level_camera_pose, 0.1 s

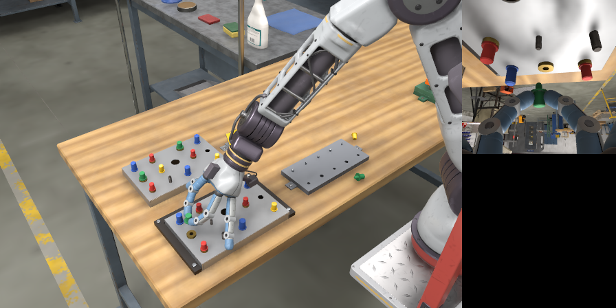R -86 691 652, -55 79 -25, 46 4 -89, 126, tips 18 -98 131, 18 104 128, -18 12 148, -18 -13 148. Camera 757, -1 62 78, 100 2 0
R478673413445579475546504411126t500500500i500500500m500500500r500500500

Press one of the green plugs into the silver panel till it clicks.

R479676411448580471547499412126t500499500i500502498m500491497r500508498
